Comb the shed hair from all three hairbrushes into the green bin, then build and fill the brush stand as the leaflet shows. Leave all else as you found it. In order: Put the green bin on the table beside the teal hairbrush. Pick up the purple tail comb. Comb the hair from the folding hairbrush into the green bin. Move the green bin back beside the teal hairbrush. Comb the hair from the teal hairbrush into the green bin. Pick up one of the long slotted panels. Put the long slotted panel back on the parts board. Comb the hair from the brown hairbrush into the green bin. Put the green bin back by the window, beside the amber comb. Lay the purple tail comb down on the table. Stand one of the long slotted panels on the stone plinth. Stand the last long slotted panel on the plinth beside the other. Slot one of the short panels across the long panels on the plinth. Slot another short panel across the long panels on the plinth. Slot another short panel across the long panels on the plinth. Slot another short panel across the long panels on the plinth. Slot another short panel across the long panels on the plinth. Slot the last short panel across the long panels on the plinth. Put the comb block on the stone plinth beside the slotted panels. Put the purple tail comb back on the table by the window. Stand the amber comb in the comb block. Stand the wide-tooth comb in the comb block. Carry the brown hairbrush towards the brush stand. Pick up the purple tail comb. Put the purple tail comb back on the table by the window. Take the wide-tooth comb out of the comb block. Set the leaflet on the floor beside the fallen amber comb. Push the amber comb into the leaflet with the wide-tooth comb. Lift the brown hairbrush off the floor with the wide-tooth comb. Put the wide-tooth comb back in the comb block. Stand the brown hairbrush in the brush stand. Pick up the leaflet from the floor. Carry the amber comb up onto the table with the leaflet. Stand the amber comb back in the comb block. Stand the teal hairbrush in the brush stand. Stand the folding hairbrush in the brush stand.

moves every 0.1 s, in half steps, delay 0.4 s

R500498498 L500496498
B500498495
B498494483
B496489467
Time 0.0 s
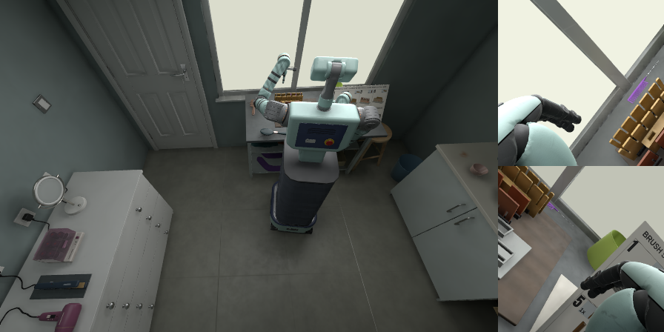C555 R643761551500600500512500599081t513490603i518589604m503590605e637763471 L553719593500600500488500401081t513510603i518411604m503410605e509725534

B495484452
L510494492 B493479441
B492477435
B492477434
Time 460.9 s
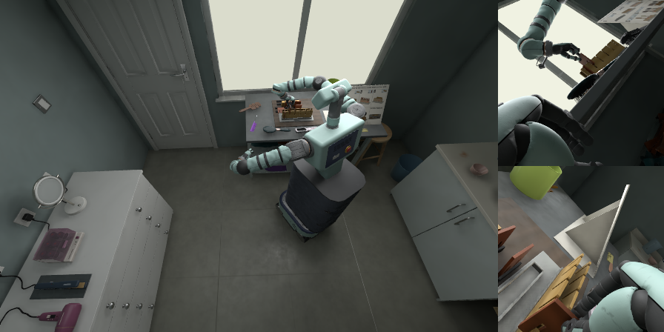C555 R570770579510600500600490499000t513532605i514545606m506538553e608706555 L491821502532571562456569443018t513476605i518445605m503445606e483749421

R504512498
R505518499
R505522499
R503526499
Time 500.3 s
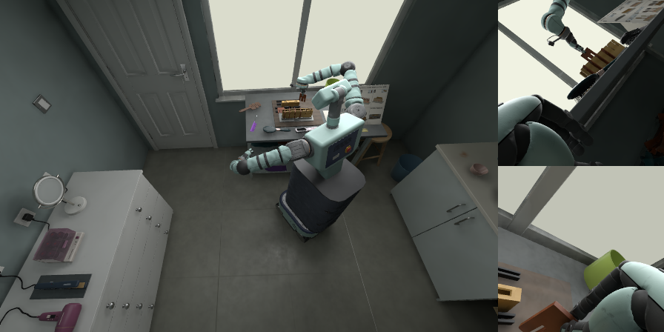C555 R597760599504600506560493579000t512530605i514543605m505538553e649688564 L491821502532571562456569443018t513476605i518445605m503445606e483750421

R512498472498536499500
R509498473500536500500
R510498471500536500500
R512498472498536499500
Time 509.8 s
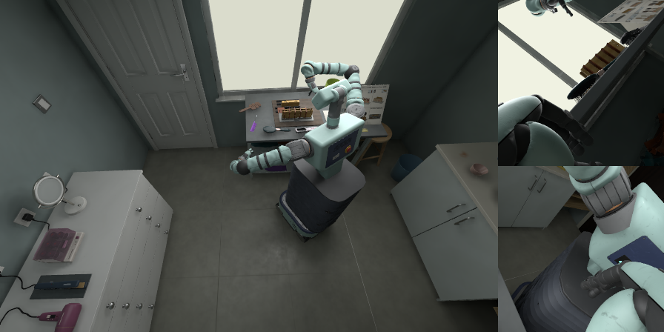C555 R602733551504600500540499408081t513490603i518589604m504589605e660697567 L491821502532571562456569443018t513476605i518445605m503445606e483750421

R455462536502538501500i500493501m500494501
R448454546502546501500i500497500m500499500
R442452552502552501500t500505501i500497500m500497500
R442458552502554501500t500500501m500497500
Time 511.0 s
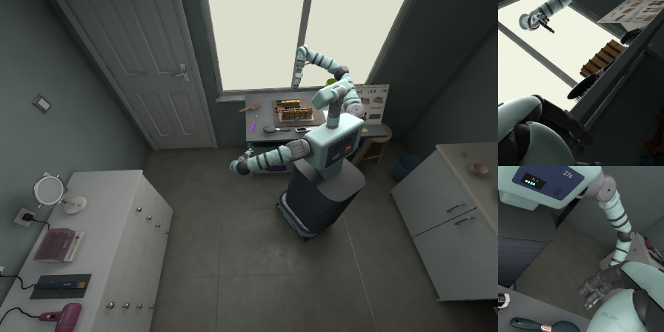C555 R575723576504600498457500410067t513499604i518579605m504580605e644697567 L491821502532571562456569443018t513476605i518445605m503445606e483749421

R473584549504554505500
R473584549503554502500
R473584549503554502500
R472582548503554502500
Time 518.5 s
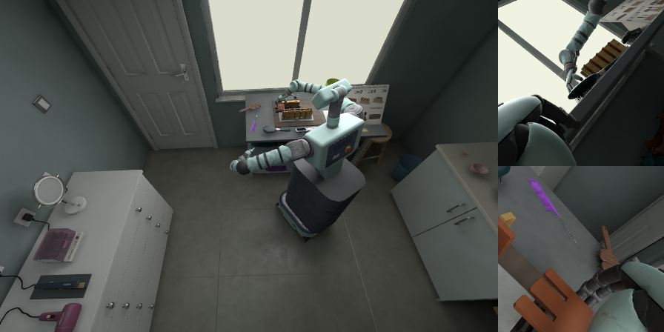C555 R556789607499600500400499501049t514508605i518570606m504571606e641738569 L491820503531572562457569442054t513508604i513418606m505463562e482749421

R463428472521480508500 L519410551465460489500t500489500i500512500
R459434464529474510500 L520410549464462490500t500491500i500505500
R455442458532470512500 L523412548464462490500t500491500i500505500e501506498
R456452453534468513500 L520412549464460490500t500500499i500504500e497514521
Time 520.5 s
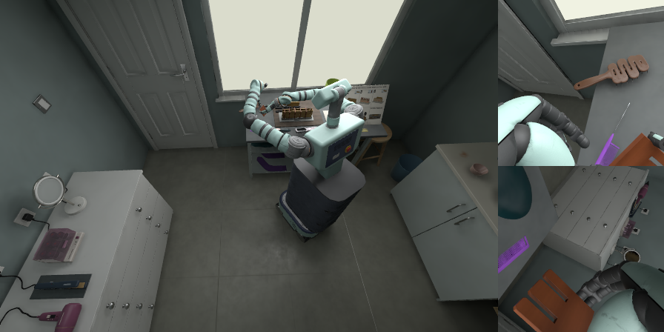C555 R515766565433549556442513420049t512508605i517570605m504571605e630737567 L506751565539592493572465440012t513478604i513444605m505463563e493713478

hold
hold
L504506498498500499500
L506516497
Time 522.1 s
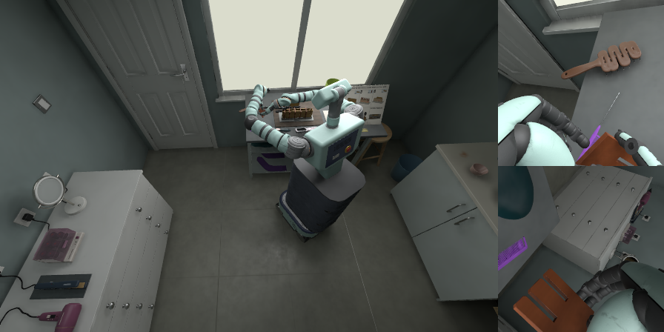C555 R514766564431546556443514419049t513508605i517570605m504571605e628738566 L511763565540591492573463442012t513478604i513444605m505463563e495719481

Lt500497500i500503500
Lt500495500i500506500
hold
Lt500496500i501506500
Lt500496500i501506500
Lt500496500i501506500
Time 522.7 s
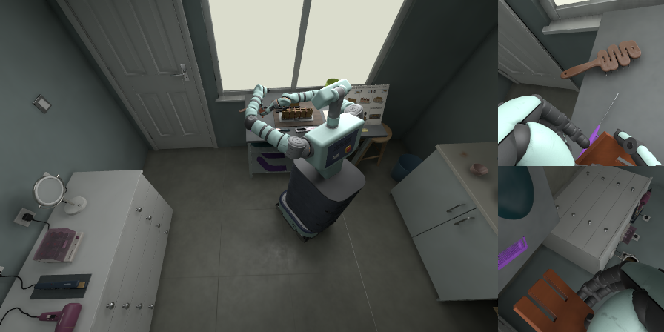C555 R514766564431546556443514419049t513508605i517570605m504571605e628738566 L511764565540591492573463442010t513477604i513445606m505463563e495719481

Lt500496500i501506499
Lt500496500i501505499
Lt500496500i500501500
Lt500497499i500504499m500500499
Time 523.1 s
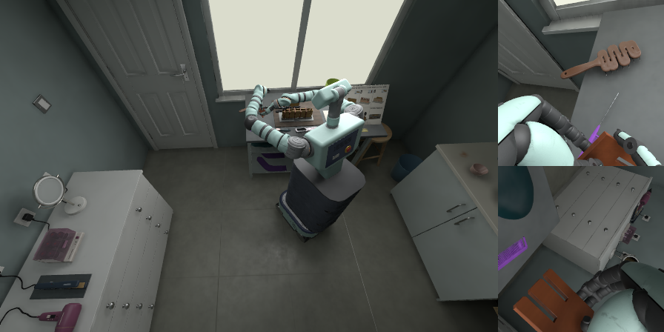C555 R514766564431546556443514419049t513508605i517570605m504571605e628738566 L511764565540591492573463442002t513472604i514452606m505463563e495719481

Lt500494498i501509497m500500497
Lt500494497
Lt501492497i502510496m500500497
Lm500500497
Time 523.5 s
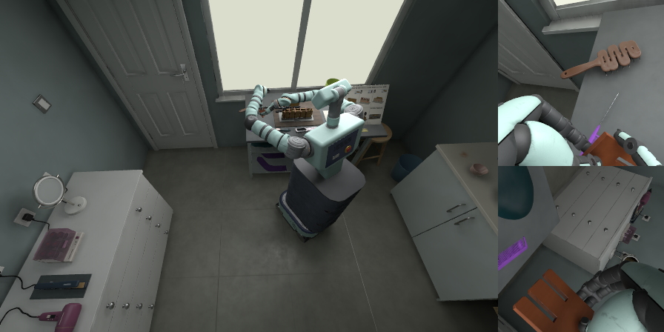C555 R514766564431546556443514419049t513508605i517570605m504571605e629738566 L511764565540591492573463442000t513469605i514454606m505463563e495719481

hold
Li501509497m500500497
hold
Rt500510499i500494500m500497500
Rt500503500i500498500m500499500 Lt500492498m500500498
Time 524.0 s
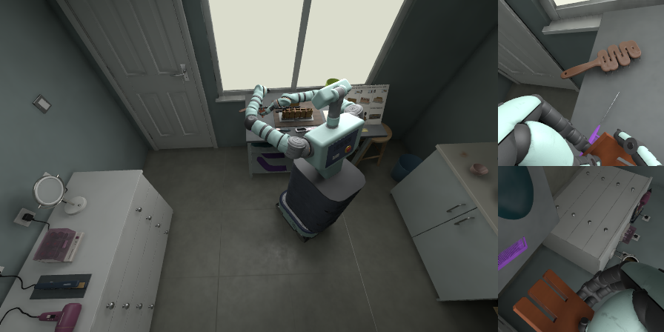C555 R514766564431546556443514419049t513508605i517570605m504571605e629738566 L511764565540591492573463442000t513469604i514456605m505463559e495719481

Rt500499500i500501500m500501500
Rt500499500i500501500m500501500
Rt500498500i500502500m500502500 Lm500499498
Rt500498500i500502500m500503500
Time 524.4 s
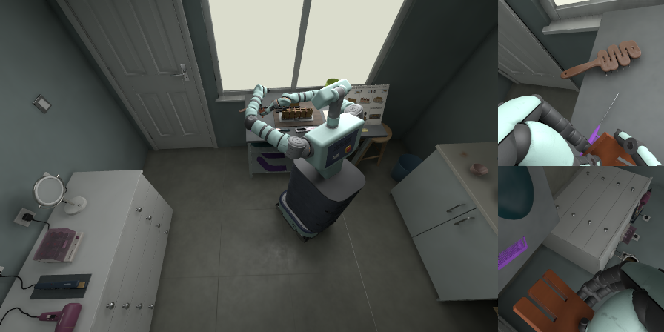C555 R514766564431546556443514419049t513508605i517570605m504571605e629738566 L511764565540591492573463442000t513469604i514456606m505463556e495719481

Rt500494500i500506500m500506500
Rt500491500i500509500m500508500
hold
hold
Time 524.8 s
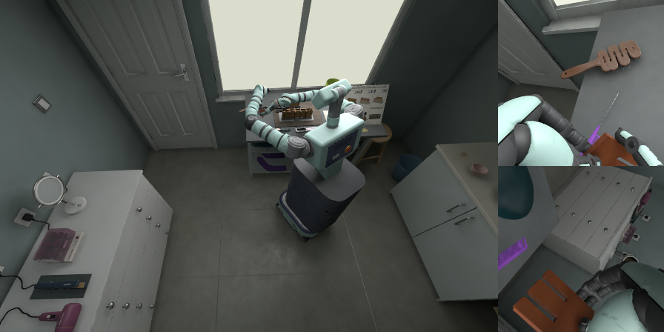C555 R514766564431546556443514419053t513506605i517572605m504573605e629738566 L511764565540591492573463442000t513469604i514456606m505463554e495719481

hold
Rm500501500
hold
hold
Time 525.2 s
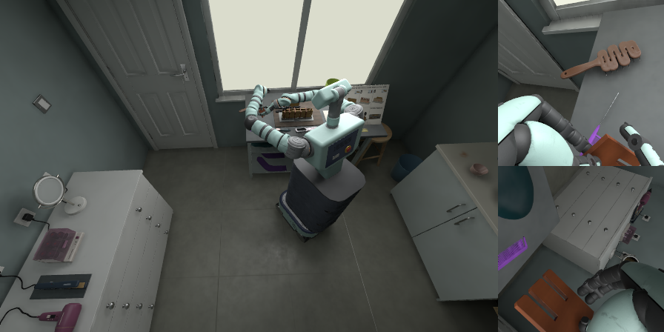C555 R514766564431546556443514419070t513498605i517580606m504580605e628738566 L511764565540591492573463442000t513469604i514456606m505462553e495719481

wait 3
R505496496
R507494492
R512490488
R517486487
R524482479
R530478473 Lt502491497
R531476474
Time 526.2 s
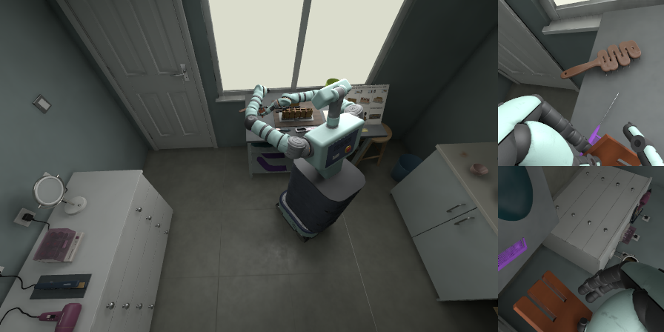C555 R514766563431546556443514419072t513497605i517581605m504582605e629738566 L511764565540591492573463442000t513469604i514456606m505462553e495719481

R529478475e519490507
R523482481
R515488486
hold
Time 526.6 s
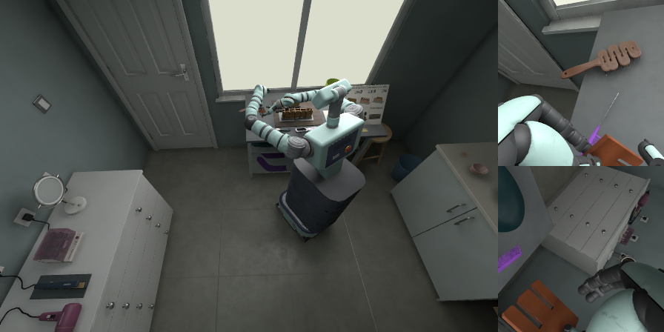C555 R519763559431546556443515419072t513497605i517581605m504582605e633738567 L511764565540591492573463442000t513469604i514456606m505462553e495719481

R502496497
R502496497
hold
R503496499
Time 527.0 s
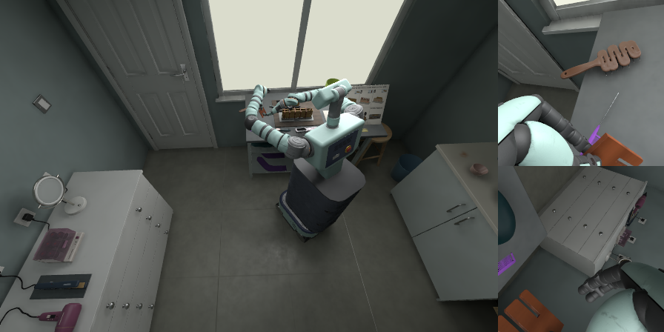C555 R524760555431546556443514419072t513497605i517581605m504582605e636737568 L511764565540591492573463442000t513469604i514456606m505462553e495719481

R513492505496502500500
R524486514490508501500
R544478528481514501500
R561470543475520499500e558488508
R574464552470526499500e569482508
R580462557468528500500e576482505
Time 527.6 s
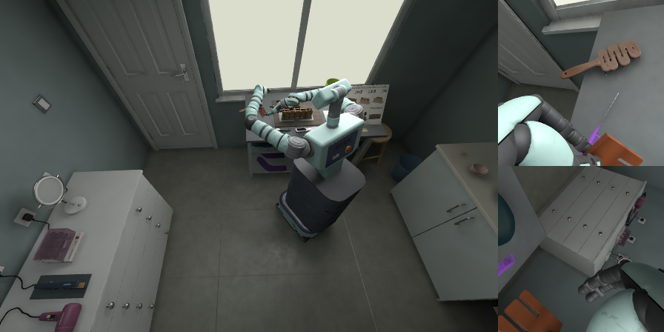C555 R525759556432547556443513419072t513497605i517581605m504582605e638736569 L511764565540591492573463442000t513469604i514456606m505462553e495719481

R582462558466528499500e576482501
R583460560466530499500e574478497
R582460562466530499500e571476493
R582460562465528500500e567476488
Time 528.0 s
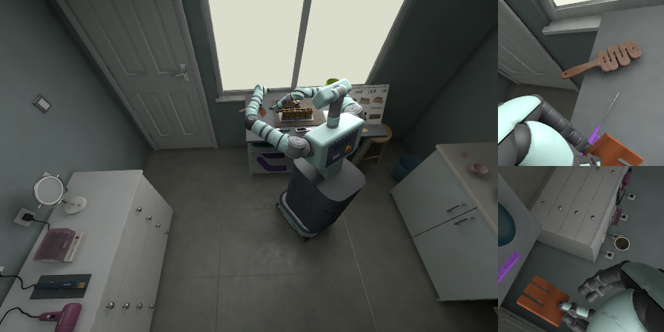C555 R538754565440557556431500427072t513497605i517581605m504582605e650734570 L511763565540591492573463442000t513469604i514456606m505462553e495719481

R582458562465530500500
R585460561464530498500
R583462560464528498500
R580462561466528499500
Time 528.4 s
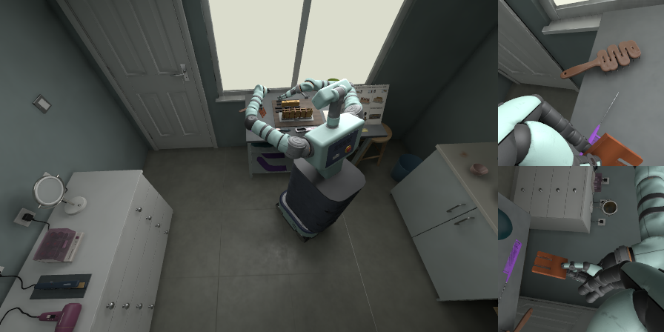C555 R556746578452572551417484446072t513497605i517581605m504582605e667729570 L512764565540591492573463442000t513469604i514456606m505462553e495719481

R576464556469528498500
R567466548473524498500
R549474536481518501500
R532484521488512500500
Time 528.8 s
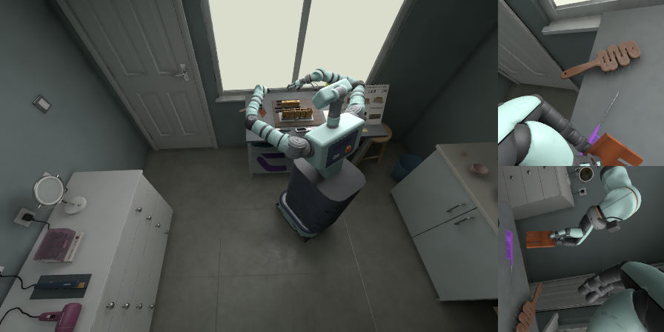C555 R573739590462583541409474468072t513497605i517581605m504582605e681724566 L512763565540591492573463442000t513469604i514456606m505462553e495719481

R514490508494506499500
hold
hold
hold
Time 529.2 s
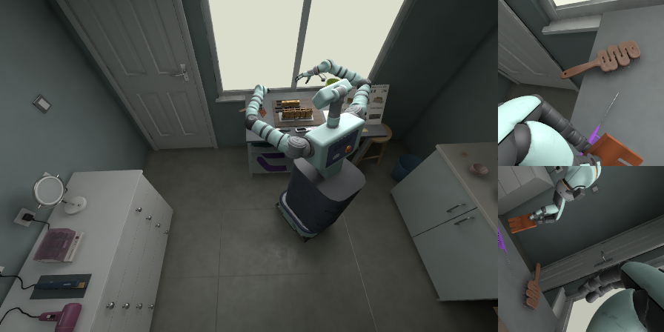C555 R589732602469591527405469493072t513497605i517581605m504582605e688719563 L512763565540591492573463442000t513469604i514456606m505462553e495719481

hold
hold
hold
R499496495
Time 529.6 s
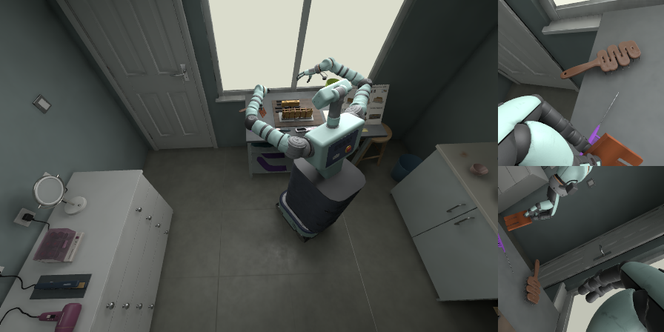C555 R591732603470592525405470497072t513497605i517581605m504582605e688719562 L512764565540591492573463442000t513469604i514456606m505462553e495719481

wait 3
L509494496499494502500
L523488497498486503500
L540482498494478506500
L557476498490468508500
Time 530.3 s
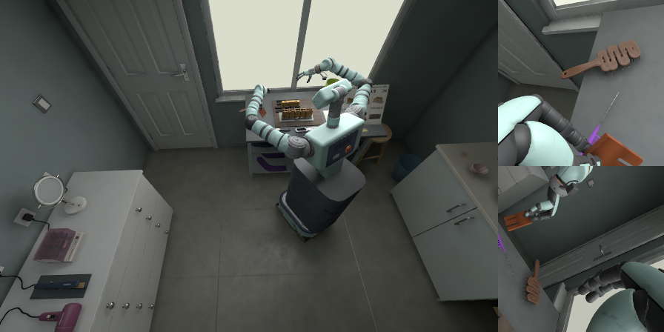C555 R591731603470592525405470497072t513497605i517581605m504582605e688719562 L512764565540591492573463442000t513469604i514456606m505462553e495719481

L568470498488460509500e550472545
L574468500487456511500
L573470499489458510500
L562474497490464508500
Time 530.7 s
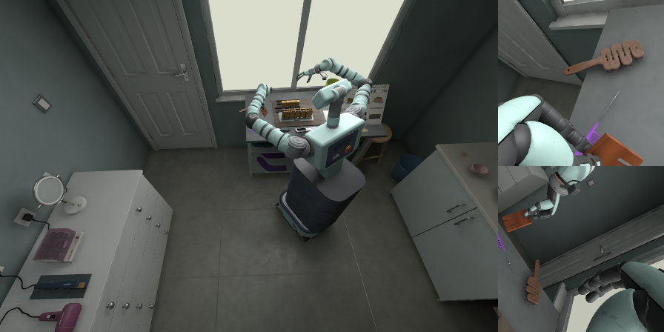C555 R591731603470592525405470497072t513497605i517581605m504582605e688719562 L516762565538592494579464451000t513469604i514456606m505462553e497716483

L543480498491474507500
L527486497495484504500
L514492496499492502500
hold
